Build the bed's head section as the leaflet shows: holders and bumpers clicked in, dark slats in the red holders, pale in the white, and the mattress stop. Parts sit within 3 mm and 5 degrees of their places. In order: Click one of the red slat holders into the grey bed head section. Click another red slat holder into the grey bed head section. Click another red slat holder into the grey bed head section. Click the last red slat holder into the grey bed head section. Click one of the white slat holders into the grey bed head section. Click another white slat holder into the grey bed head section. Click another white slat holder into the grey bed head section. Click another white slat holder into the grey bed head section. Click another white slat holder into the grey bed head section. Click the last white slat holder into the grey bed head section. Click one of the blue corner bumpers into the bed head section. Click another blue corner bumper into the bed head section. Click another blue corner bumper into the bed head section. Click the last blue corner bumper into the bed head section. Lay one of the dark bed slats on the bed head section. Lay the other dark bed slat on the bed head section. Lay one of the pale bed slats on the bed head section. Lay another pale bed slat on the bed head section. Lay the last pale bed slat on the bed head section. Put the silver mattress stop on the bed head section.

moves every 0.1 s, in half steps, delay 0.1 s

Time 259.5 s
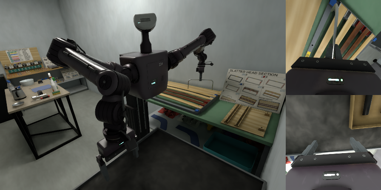C523 R476602336500600500427500432110e427510388 L631617576493598483463482409007e616516523

L440498611502530500500e480514584
L440498609502530500500e474514582
L439498607500528500500e474528582
L445502598500524500500e477544576
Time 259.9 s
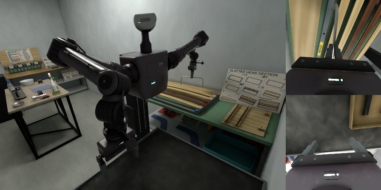C523 R476602336500600500427500432110e427510388 L616617604489598486441482421007e611521547

L452510588502522500500e479548566
L463522567502518500500
L473530546500512500500
L484534527500506500500
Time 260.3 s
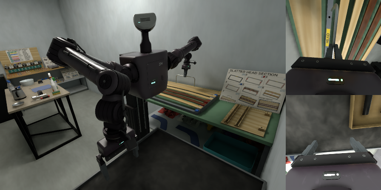C523 R476602336500600500427500432110e428510387 L607621621487598488430482431007e606532560

L493534511
L496524504
L496514500
hold
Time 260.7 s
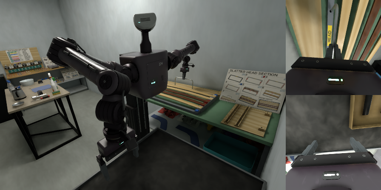C523 R477602336500600500427500432110e428510387 L606627623487598488428482433007e606536562

L496500500
hold
hold
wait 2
L498496498
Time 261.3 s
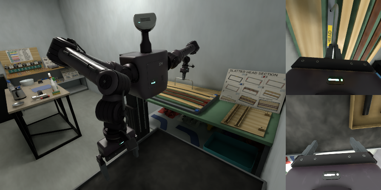C523 R477602336500600500427500432110e428510388 L606628623487598488428482432007e606536562

L500496496
L500496498500502500500
hold
L496498500
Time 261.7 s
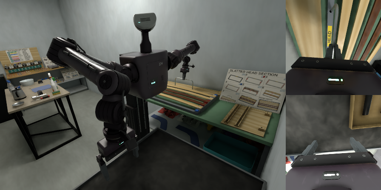C523 R476602336500600500427500432110e428510388 L606628623487598488428482433007e606536562

hold
L498500500
L498502502
L496506502
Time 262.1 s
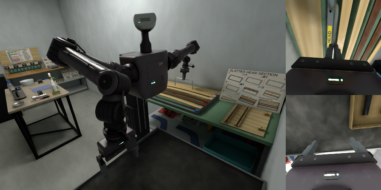C523 R476602336500600500427500432110e428510388 L606628623487598488428482433007e606536562

L496510502
L498510502
L498508500
L498508500
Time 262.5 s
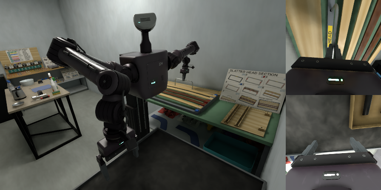C523 R476602336500600500427500432110e428510388 L606631623487598488428482433007e606537562

L496508500
L496508500
L498508500
L498510500
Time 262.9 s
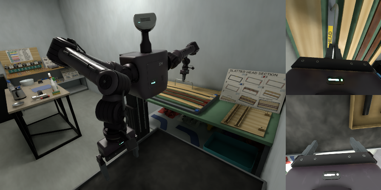C523 R477602336500600500427500432110e428510388 L606633623487598488428482433007e606538563

L498510500
L496508500
L496506500
L498506500
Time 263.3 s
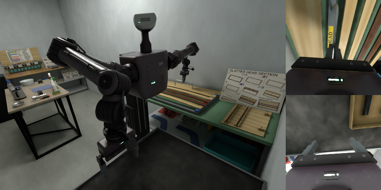C523 R477602336500600500427500432110e428510388 L606636623487598488428482433007e605540563

hold
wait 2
L498500500500500500520
hold
hold
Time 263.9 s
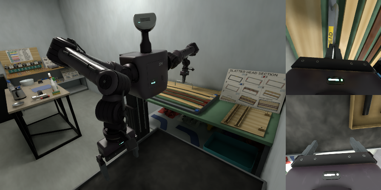C523 R476602336500600500427500432110e428510388 L606636623487598488428482433007e605540563

hold
L496498500
hold
L498492500
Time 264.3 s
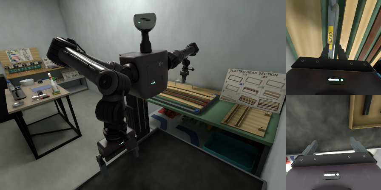C523 R476602336500600500427500432110e428510388 L606636623486598488428482433027e605540563

L498482500
L498462500
L498440500
L491428493500500500540
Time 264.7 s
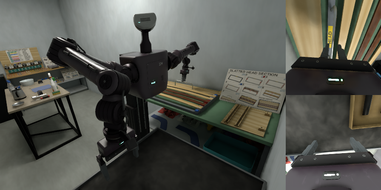C523 R477602336500600500427500432110e428510388 L606631623486598488428482433027e606538562

L482430477500500500540
L473446458500500500540e517440451
L463468436500500500540e522442438
L455486427500500500540
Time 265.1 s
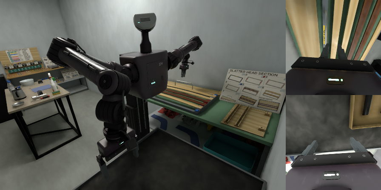C523 R476602336500600500427500432110e428510388 L602617616487598489428483433035e608528555

L455496429500500500534
L464500442
L477500464
L487500483
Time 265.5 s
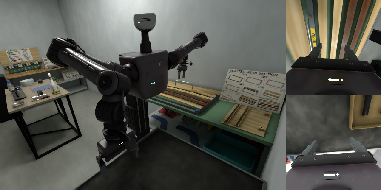C523 R476602335500600500427500432110e427510388 L594616602487599489428483433076e613521542

hold
hold
L498498500
hold
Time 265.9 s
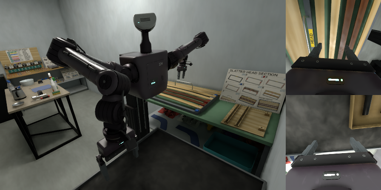C523 R476602336500600500427500432110e427510388 L593617601487598489428483433076e614521540

hold
L498500502
hold
hold
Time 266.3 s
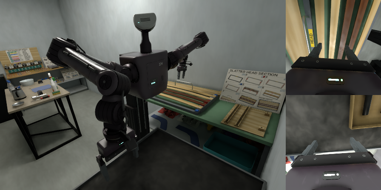C523 R476602336500600500427500432110e427510388 L593617601487598489428483433076e614521540

hold
hold
hold
hold
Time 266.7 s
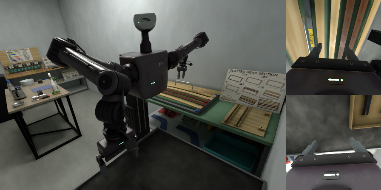C523 R476602336500600500427500432110e427510388 L593617601487598489428483433076e614521540

done
